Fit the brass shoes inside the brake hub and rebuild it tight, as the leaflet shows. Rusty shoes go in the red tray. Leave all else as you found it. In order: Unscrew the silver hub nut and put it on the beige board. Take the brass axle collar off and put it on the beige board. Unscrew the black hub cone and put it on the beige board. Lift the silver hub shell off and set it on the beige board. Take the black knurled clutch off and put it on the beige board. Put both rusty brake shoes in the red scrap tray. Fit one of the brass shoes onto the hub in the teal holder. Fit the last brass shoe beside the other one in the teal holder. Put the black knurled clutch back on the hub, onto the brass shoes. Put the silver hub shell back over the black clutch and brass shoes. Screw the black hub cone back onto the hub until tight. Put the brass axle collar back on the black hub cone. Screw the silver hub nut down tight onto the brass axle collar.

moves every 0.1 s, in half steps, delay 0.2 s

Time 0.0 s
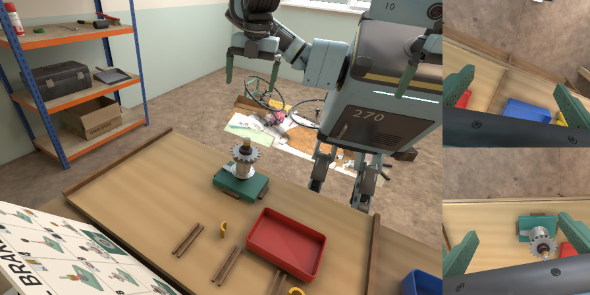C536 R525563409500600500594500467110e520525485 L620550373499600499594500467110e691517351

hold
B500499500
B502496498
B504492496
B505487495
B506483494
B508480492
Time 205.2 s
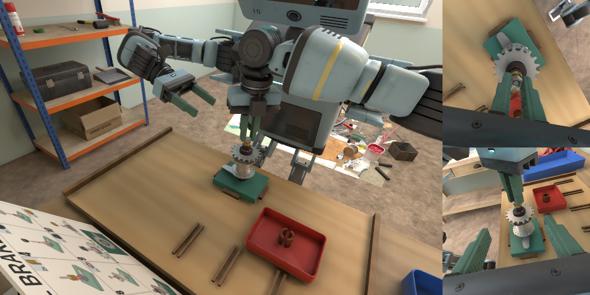C536 R496571389582534453450500413074e429556489 L522582373500600500600500497014e590540338

L501504497501608502500
L499504498500608500500e499508498
L499504498500608500500e501492502
L499504498501608502500
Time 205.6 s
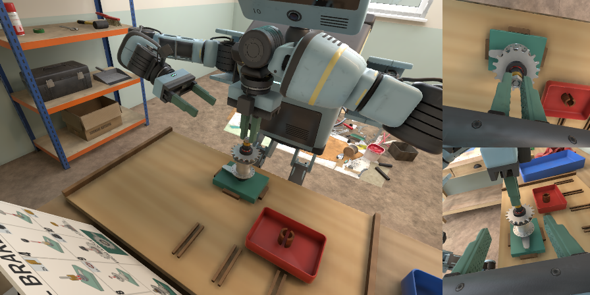C536 R496571389582534453450500413074e429556489 L523582373500600500568500426014e589543337

L499504498503608501500e499510498
L498504501502578499500
L498504501500534500500
hold
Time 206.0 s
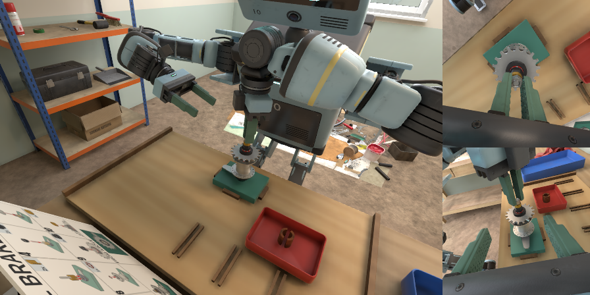C536 R496571389582534453450500413074e429557489 L523582372501600500496500400014e589544338

hold
L498504501501498502511
hold
hold
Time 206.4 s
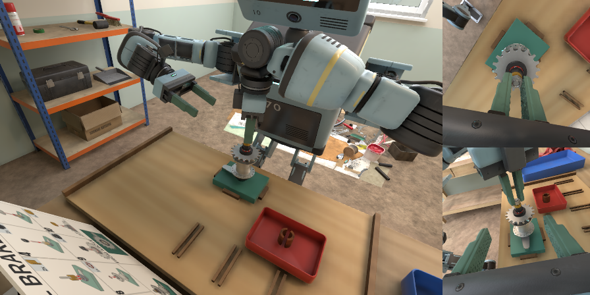C536 R496571389582534453450500413074e429557489 L523582372501600500489500401014e589544337

L500500500500500500500
L500500500500486500500
L500500500500446500500
L500500500499410498500
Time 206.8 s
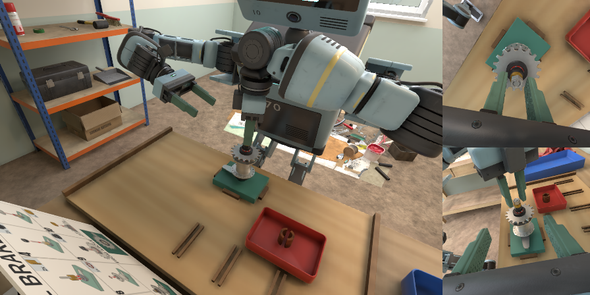C536 R496571389582534453450500413074e429557489 L523582372500600500490500400025e589544337

L500500500499396498500
L500500500497392499500e507478503
L502500499497392499500
L500498500500392500500
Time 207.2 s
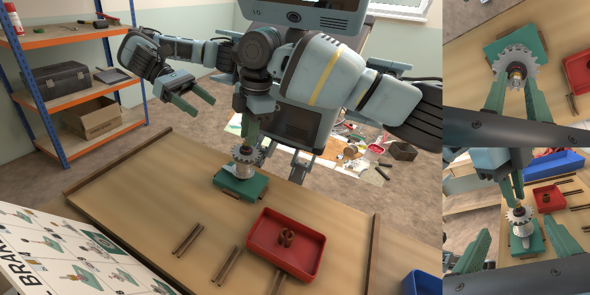C536 R496571389582534453450500413074e429556489 L523583373500600500552500415025e590541338

L500500500500392500500e508476505
L500500500499392498500
L500500500499392498500
L500500500500392500500e507474507
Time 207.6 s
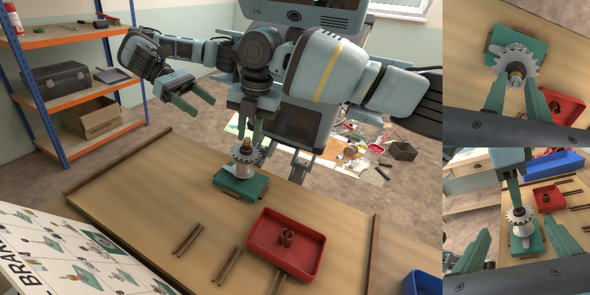C536 R496571389582534453450500413074e429556489 L523582372500600500598500479025e592536339

L500500500498392501500
L500500500497392499500
L500500500499392498500
L500500500500392500500e507470512
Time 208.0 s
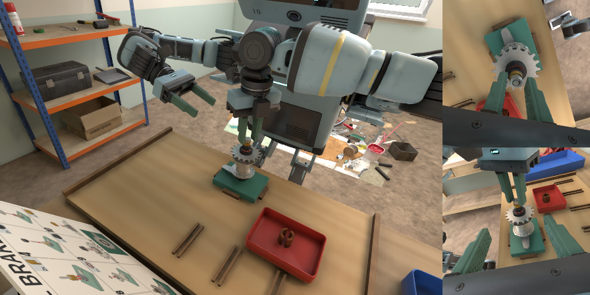C536 R496571389582534453450500413074e429556489 L523582372500600500583500556025e593530341

L500500500500392500500
L502498499499392498500
L500498500499392498500
L500500500497392499500e503466517
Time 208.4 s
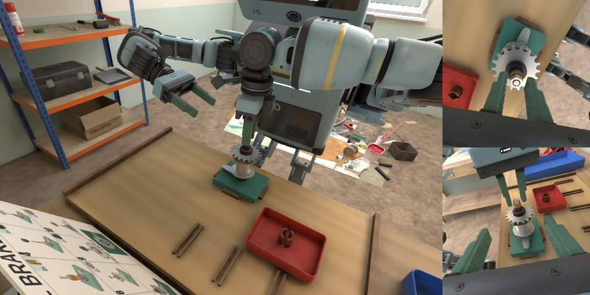C536 R496571389582534453450500413074e429556489 L523583372500600501517499599025e594524343

L499500498497392499500
L500500500499392498500
L500500500499392498500e504468521
L500500500499392498500
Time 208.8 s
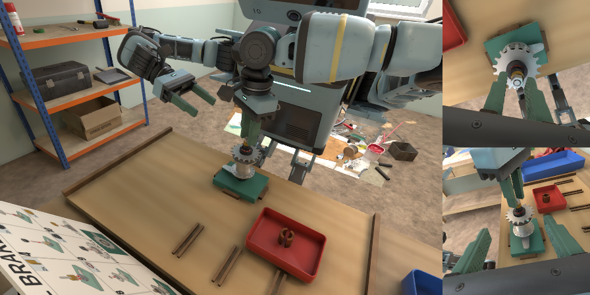C536 R496571389582534453450500413074e429556489 L523582372500600500440500580025e595518347

L500500500500392500500
L502500499498394501500e502464527
L502500499497396499500
L500498500499406498500
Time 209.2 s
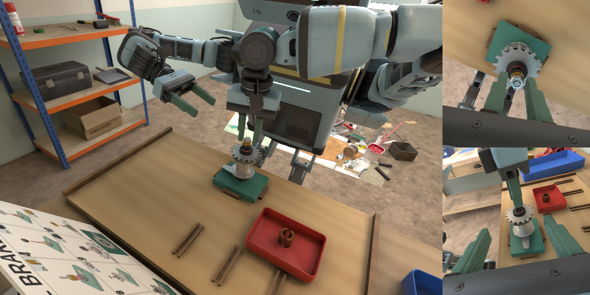C536 R496571389582534453450500413074e429556489 L523583372500600501401500513025e595510352

L500500500500444500500e498492508
L499500498500480500500
hold
hold
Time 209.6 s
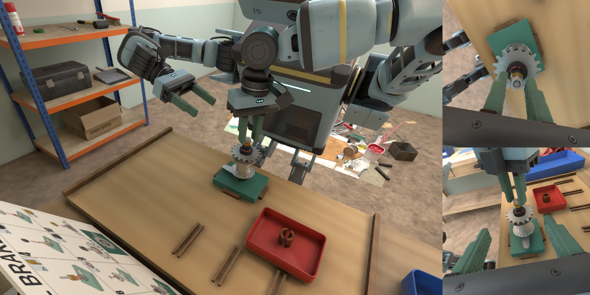C536 R496571389582534453450500413074e429556489 L523582372500600500408500460025e595507355

L501500502500502500475
hold
hold
hold
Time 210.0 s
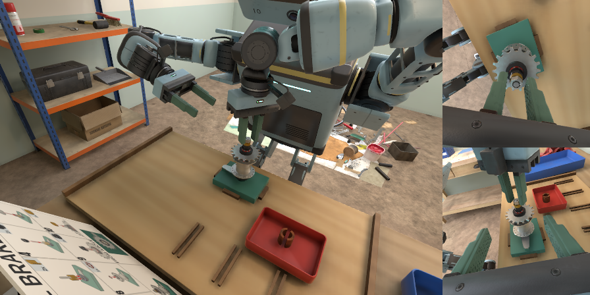C536 R496571389582534453450500413074e429556489 L523582372500600500409500460017e595507355

L501500502500510500500e499512491
L501500502502548499500e500552458
L501500502502586499500e496586437
L501500502503604501500
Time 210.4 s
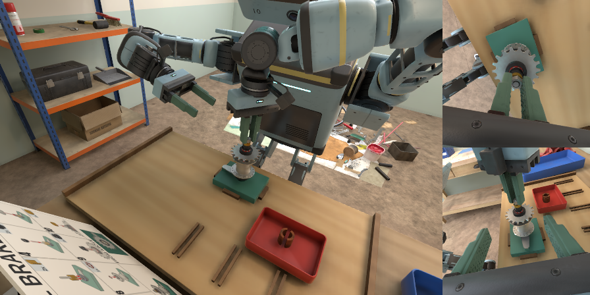C536 R496571389582534453450500413074e429556489 L523582372500600500406500466014e595512351

L501500502503606501500
L503500501503606501500
L503500501503606501500
L504500502503608501500
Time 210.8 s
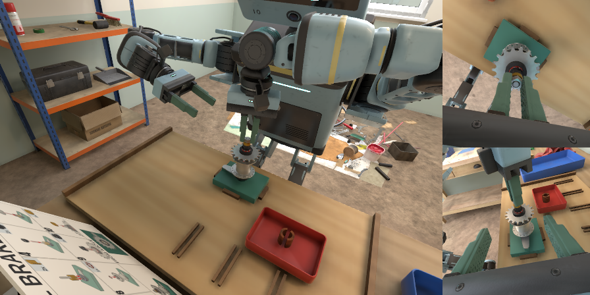C536 R496571389582534453450500413074e429556489 L522582372500600500408500539014e594524343

L504500502501608502500
L504500502501606502500
L503500501502606499500e497514495
L503500501502608499500
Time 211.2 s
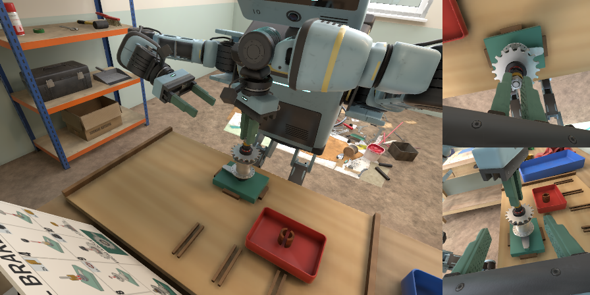C536 R496571389582534453450500413074e429556489 L522582372500600500463500593014e593531340

L504500500502608499500e497516495
L504500500502606499500
L504498500503606501500
L504498500503608501500
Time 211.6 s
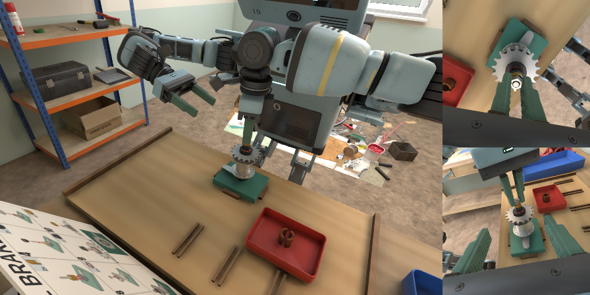C536 R496571389582534453450500413074e429556489 L522583372500600500540500592014e592534340

L502498499500608500500e497518495
L502498499500606500500
L502498499500606500500
L502498499501606502500
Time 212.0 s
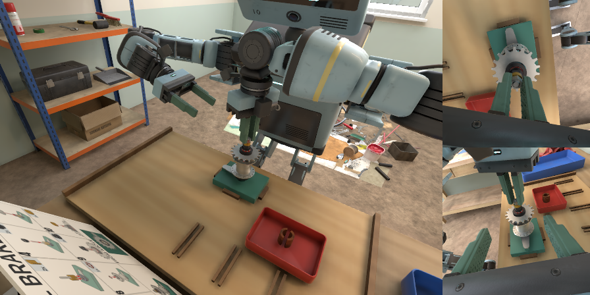C536 R496571389582534453450500413074e429556489 L522583373500600500593500536014e591539338

L502498499503606501500e493520497
L500498500502606499500
L500498500500606500500e501492502
L500498500501608502500e504486502
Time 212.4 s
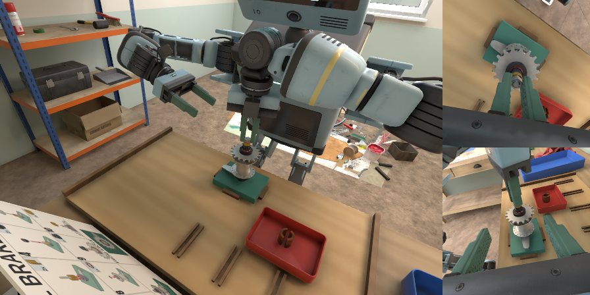C536 R496571389582534453450500413074e429556489 L523583373500600500592500460014e589544337

L500498500501608502500
L498498501501608502500
L498498501501608502500
L498498501501608502500e494516499
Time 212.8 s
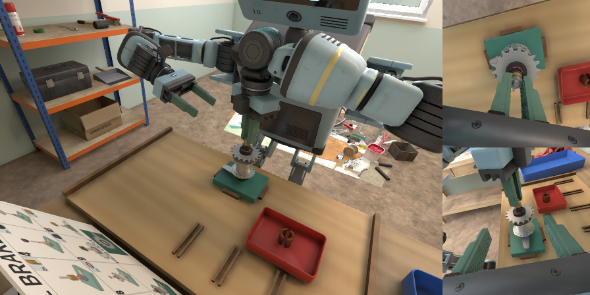C536 R496571389582534453450500413074e429556489 L523583372500600500536500407014e589544337

L497498502501598502500
L497498502500560500500
L499498503502524499500
hold
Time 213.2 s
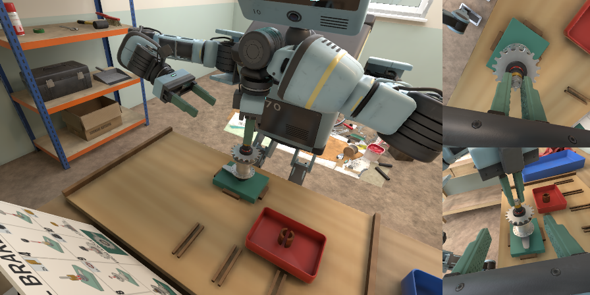C536 R496571389582534453450500413074e429556489 L523583372500600500467500406016e588547337

hold
L499498503500502500535
hold
hold
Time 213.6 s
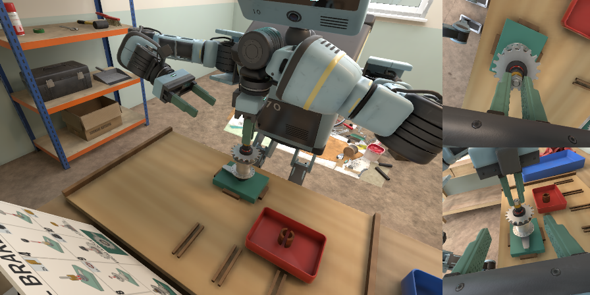C536 R496571389582534453450500413074e429556489 L522583372500600500463500407018e588547337

hold
L502498499
L500482500
L502464499500496500500e505472504
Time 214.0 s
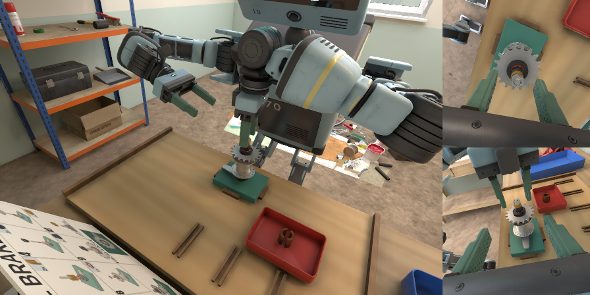C536 R496571389582534453450500413074e429556489 L522582373500600500462500408051e588547337

L508454495500490500500e517456504
L520452487500482500500e530448503
L538456474500476500500e545460496
L553460465500472500500e559476489
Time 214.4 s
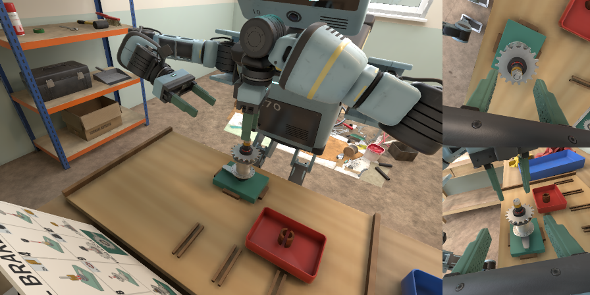C536 R496571389582534453450500413074e429556489 L524575372500600500467500406051e591539338

L563466461500472500500e567486487
L561470462500474500500
L549474469500478500500
L536480478499484498500e540482501
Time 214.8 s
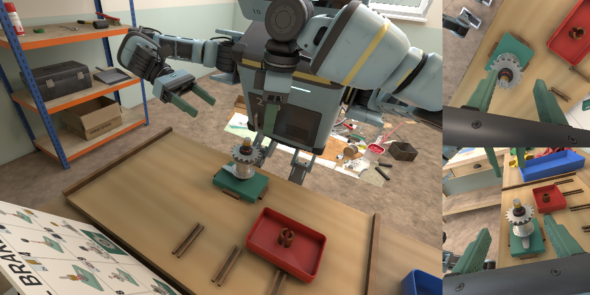C536 R496571389582534453450500413074e429556489 L535566365500600500486500401051e605535336

L516490488499492498500e525482503
hold
L500500500
hold
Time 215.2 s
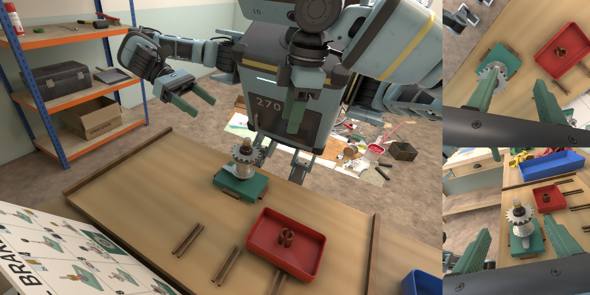C536 R496571389582534453450500413074e429556489 L542563360500600500496500400051e610533336

hold
hold
hold
hold
